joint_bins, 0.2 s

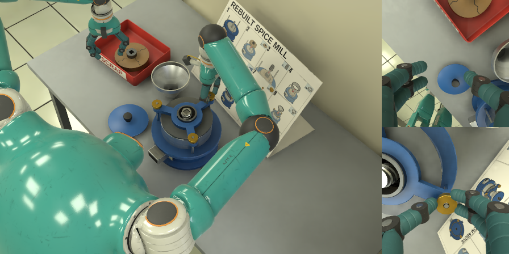R joints 91 26 -63 72 83 -97 47, 514 -4 169, 0 0 -100, 96 27 0, 18, tips 0 -19 144, 12 14 146, -12 19 146. L joints 113 82 -106 106 -73 74 -8, 441 318 203, 0 1 -100, 66 -76 0, 49, tips 0 34 145, 12 -32 147, -12 -32 146. Torso joints 481. Base. Camera -293 -529 1382, 46 34 -82, 60 -80 1

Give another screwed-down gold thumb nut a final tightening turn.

127 128 129 128 127 128 136 7 128 128 128 128 128 128 128 128 128 128 128 128 128 128 128 128 99 128 128 128 128 128 128 128 128 128 128 128 128 128
